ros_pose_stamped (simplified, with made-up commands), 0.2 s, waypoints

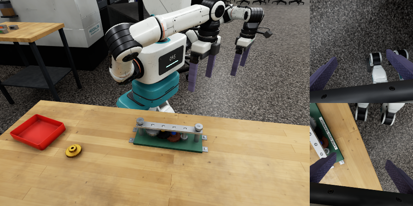R 359 -98 197, 0 0 -100, 0 100 0, 128. L 399 251 126, 0 0 -100, 2 -100 0, 128. Base. Camera 627 -682 568, -52 59 -61, 76 65 -2
right_pose: {position: {x: 0.3587, y: -0.0981, z: 0.1969}, orientation: {x: 0.000, y: -1.000, z: 0.001, w: 0.001}}
right_gripper: {position: 0.1280}
left_pose: {position: {x: 0.3991, y: 0.2508, z: 0.1262}, orientation: {x: 1.000, y: 0.012, z: 0.001, w: 0.001}}
left_gripper: {position: 0.1280}
base: {forward: 0.0000, left: 0.0000, turn_left: 0.000}

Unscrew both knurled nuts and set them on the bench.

right_pose: {position: {x: 0.3595, y: -0.0987, z: 0.1977}, orientation: {x: 0.000, y: -1.000, z: 0.000, w: 0.001}}
left_pose: {position: {x: 0.3997, y: 0.2503, z: 0.1261}, orientation: {x: 1.000, y: 0.012, z: 0.001, w: 0.001}}
base: {forward: -0.0006, left: 0.0000, turn_left: -0.044}
